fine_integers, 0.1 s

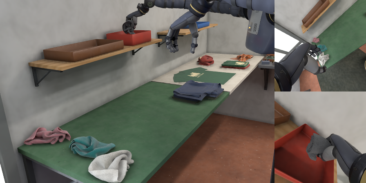R 731 -524 483, 19 -9 -98, 89 -40 21, 8, tips 13 36 124, 22 59 125, 4 59 125, -13 55 122, -28 55 109. L 459 288 483, 0 0 -100, -82 58 0, 52, tips 15 -13 124, 21 -80 125, 4 -80 125, -13 -81 122, -27 -83 109. Base. Camera 548 1229 647, 9 -94 -32, -100 -7 -5
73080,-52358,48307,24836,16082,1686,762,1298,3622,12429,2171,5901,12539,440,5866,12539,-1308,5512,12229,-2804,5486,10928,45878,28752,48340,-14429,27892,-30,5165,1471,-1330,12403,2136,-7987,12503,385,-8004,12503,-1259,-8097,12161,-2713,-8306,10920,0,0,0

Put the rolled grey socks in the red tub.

73284,-52450,47778,24990,16033,1622,0,1599,5124,11978,2069,5055,12292,464,5473,12366,-1270,5281,12139,-2796,5480,10928,45888,28771,48331,-14432,27898,-38,5186,1476,-1352,12403,2132,-7962,12505,390,-7924,12502,-1257,-8112,12163,-2704,-8306,10921,9,0,0
